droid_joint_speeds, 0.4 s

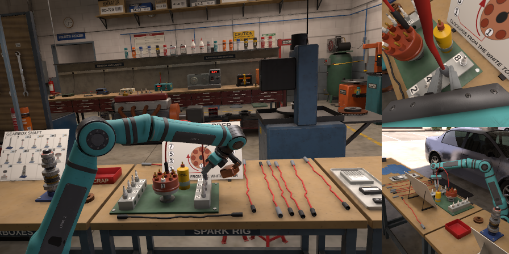R joints 44 23 82 33 99 53, 673 -419 109, 10 65 -75, 99 -16 0, 17. Base. Camera -482 -851 598, 90 38 -22, 37 -92 -7

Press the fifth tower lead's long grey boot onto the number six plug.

[0.00, 0.00, -0.01, 0.00, 0.01, 0.01, 0.71, 0.000, 0.000, 0.000]
